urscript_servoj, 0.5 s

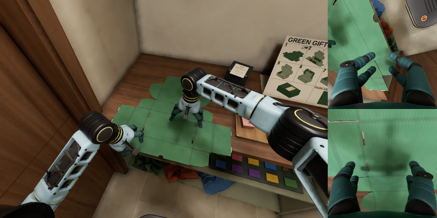R joints 74 7 -88 59 77 -82 -30, 540 -17 876, 0 0 -100, 12 99 0, 112, tips 19 -66 131, 19 66 131, -19 66 131, -19 -66 131. L joints -8 26 -12 136 27 -97 -1, 380 177 889, 32 -20 -93, -79 49 -37, 29, tips 18 23 131, 19 -23 131, -19 -23 131, -19 23 131. Torso joints 730. Base. Head 10 50. Camera 128 14 1425, 63 11 -77, 17 -99 0
servoj([1.2998, 0.1169, -1.5408, 1.0299, 1.3354, -1.4291, -0.5242]) # right
rq_move(0) # right
set_thumb([0.019, -0.066, 0.131]) # right
set_index([0.019, 0.066, 0.131]) # right
set_middle([-0.019, 0.066, 0.131]) # right
set_ring([-0.019, -0.066, 0.131]) # right
servoj([-0.1350, 0.4491, -0.2126, 2.3779, 0.4725, -1.7014, -0.0198]) # left
rq_move(188) # left
set_thumb([0.018, 0.023, 0.131]) # left
set_index([0.019, -0.023, 0.131]) # left
set_middle([-0.019, -0.023, 0.131]) # left
set_ring([-0.019, 0.023, 0.131]) # left
set_torso([0.730])
set_base([0.000, 0.000, 0.0000])
set_head([0.1725, 0.8756])

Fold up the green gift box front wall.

servoj([1.2301, 0.0402, -1.5596, 0.8793, 1.3030, -1.3526, -0.6004]) # right
servoj([-0.3533, 0.4457, -0.1996, 2.4427, 0.3610, -1.4229, -0.0124]) # left
rq_move(186) # left
set_index([0.019, -0.024, 0.131]) # left
set_middle([-0.019, -0.024, 0.131]) # left
set_base([0.000, 0.000, -0.0002])
